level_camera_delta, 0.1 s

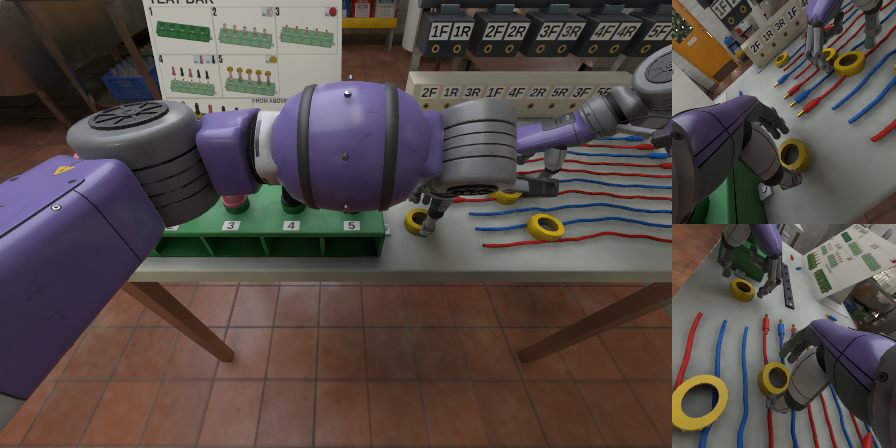R 335 334 383, 0 100 -1, -92 0 39, 59, tips 15 10 124, 24 84 125, 7 84 125, -10 40 66. L 151 333 305, -1 100 1, -14 1 -99, 59, tips 15 -10 124, 24 -84 125, 6 -84 125, -10 -40 66. Base. Head 0 50. Camera 1167, 0 77 64, 100 0 0

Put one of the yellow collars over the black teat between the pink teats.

R500514500500500500501t500500501i500500500m499500500r500500500 L500514500500500500501t500500500i500500500m500500500r500500499
